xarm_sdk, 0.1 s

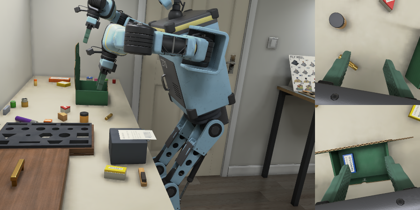R 499 -215 303, 27 0 -96, -2 -100 -1, 58. L 443 109 138, 26 0 -96, 0 -100 0, 56. Base. Camera 531 1358 434, -27 -92 -28, -96 25 9
right.set_servo_cartesian([498.9, -215.0, 303.3, -179.5, -15.7, -1.3])
right.set_gripper_position(447)
left.set_servo_cartesian([443.2, 108.8, 138.1, -179.9, -15.2, -0.1])
left.set_gripper_position(433)
base.move(0.0, 0.0, 0.0)

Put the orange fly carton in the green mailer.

right.set_servo_cartesian([516.1, -246.6, 349.3, -179.5, -16.2, -1.8])
right.set_gripper_position(502)
left.set_servo_cartesian([443.2, 108.9, 138.0, -179.9, -15.2, -0.1])
base.move(-0.1, 0.1, 0.0)
